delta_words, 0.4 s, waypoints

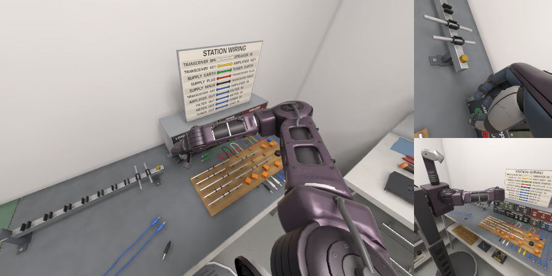R -107 465 375, 7 98 17, -91 -1 42, 19, tips 12 24 105, 20 55 106, 5 56 105, -8 34 56, -18 33 50. Base. Head -28 42. Camera 1450, 0 67 74, 100 0 0

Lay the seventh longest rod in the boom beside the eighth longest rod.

R right 24 away 6 cw 9 close 1t500501500i500500500m500500500l501500500 B500500500 E501500
